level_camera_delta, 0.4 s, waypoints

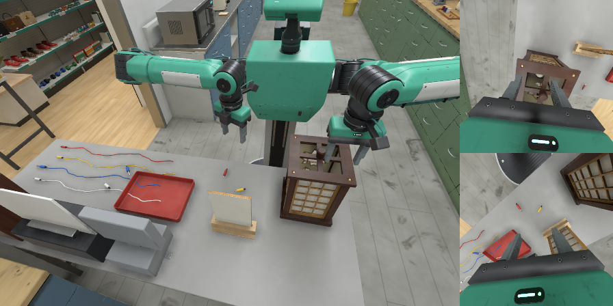R -24 498 547, 0 100 0, 77 1 -63, 65. L 266 458 385, -1 100 -1, -98 0 21, 61. Base. Camera 819, -6 73 68, 100 8 0

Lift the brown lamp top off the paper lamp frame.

R548490497500527499495 L480496579501500499495 B500500500
